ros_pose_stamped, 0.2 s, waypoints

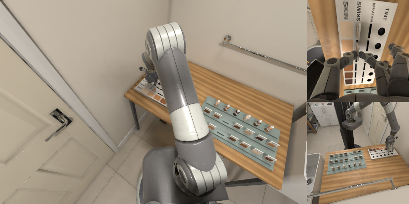R 675 90 98, 8 -8 -99, 77 -63 11, 0, tips 0 -12 175, 30 95 176, 0 10 177, -30 94 176. Base. Camera 10 151 893, 55 -5 -84, -9 -100 0
pose: {position: {x: 0.6746, y: 0.0902, z: 0.0980}, orientation: {x: 0.902, y: 0.428, z: 0.022, w: 0.052}}
gripper: {position: 0.0000}
thumb: {thumb_x: 0.0000, thumb_y: -0.0119, thumb_z: 0.1749}
index: {index_x: 0.0303, index_y: 0.0952, index_z: 0.1756}
middle: {middle_x: 0.0000, middle_y: 0.0104, middle_z: 0.1772}
ring: {ring_x: -0.0303, ring_y: 0.0945, ring_z: 0.1763}
base: {forward: 0.0000, left: 0.0000, turn_left: 0.000}

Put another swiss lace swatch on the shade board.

pose: {position: {x: 0.6744, y: 0.0896, z: 0.0987}, orientation: {x: 0.902, y: 0.428, z: 0.024, w: 0.052}}
thumb: {thumb_x: 0.0000, thumb_y: 0.0010, thumb_z: 0.1692}
index: {index_x: 0.0303, index_y: 0.0953, index_z: 0.1755}
middle: {middle_x: 0.0000, middle_y: -0.0103, middle_z: 0.1674}
ring: {ring_x: -0.0303, ring_y: 0.0942, ring_z: 0.1763}
